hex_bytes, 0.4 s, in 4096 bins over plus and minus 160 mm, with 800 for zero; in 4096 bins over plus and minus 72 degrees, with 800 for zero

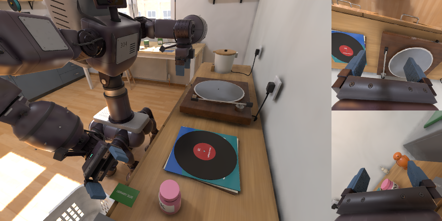R -157 348 222, 63 -17 -76, -54 61 -58, 94. L 76 251 716, 0 100 0, 37 0 93, 94. Camera 507, -2 57 82, 100 4 0

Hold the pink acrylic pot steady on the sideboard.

5EA88E907A3E6A2651000800800800800800800000
